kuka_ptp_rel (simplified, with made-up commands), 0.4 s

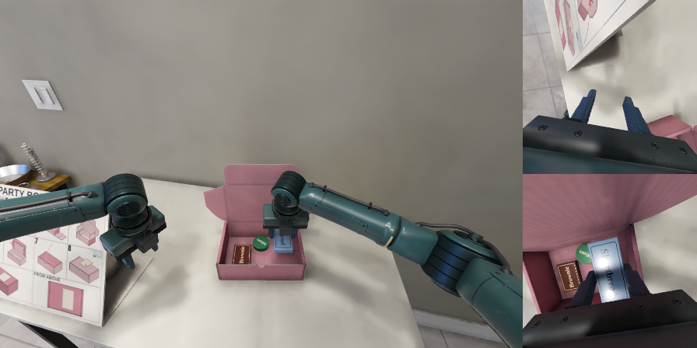R joints 63 20 -71 87 51 -90 61, 531 -65 887, 26 -1 -97, -1 -100 0, 49. L joints 84 56 -95 113 70 -89 115, 440 280 924, 13 22 -97, 83 -55 -1, 49. Torso joints 412. Base. Camera 118 -1 1360, 84 -1 -54, -1 -100 0

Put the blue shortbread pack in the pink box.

R: PTP_REL {A1 -3.21, A2 -0.37, A3 -1.37, A4 -2.81, A5 -2.76, A6 4.25, A7 -0.88}
R: GRIP(46.8)
